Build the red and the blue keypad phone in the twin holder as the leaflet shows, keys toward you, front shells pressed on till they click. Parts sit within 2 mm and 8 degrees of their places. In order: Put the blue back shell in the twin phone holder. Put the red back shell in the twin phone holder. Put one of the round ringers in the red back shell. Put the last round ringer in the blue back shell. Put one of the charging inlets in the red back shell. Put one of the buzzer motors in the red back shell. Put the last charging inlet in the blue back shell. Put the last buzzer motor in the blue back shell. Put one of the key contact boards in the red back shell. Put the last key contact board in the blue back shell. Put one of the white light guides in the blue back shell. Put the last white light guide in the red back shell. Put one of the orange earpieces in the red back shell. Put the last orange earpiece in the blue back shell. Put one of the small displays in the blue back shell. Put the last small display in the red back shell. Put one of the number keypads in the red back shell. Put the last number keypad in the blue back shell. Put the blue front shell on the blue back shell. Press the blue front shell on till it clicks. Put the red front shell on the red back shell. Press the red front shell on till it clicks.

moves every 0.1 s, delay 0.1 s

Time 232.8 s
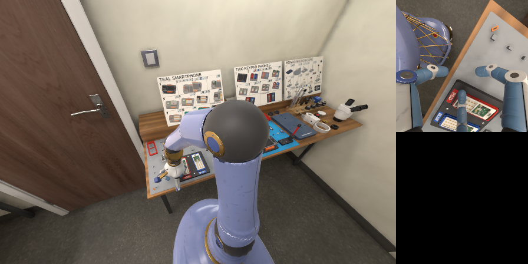C544 R472654326492599491467506594056t500464638i531518637m469518637e514535287

R503500504
R502500503
R501500502
R500500501
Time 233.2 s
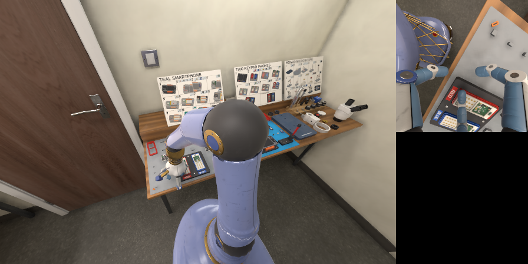C544 R473655327492599491467506594056t500464638i531518637m469518637e514535288

hold
hold
R499499499m499501501
R499498497
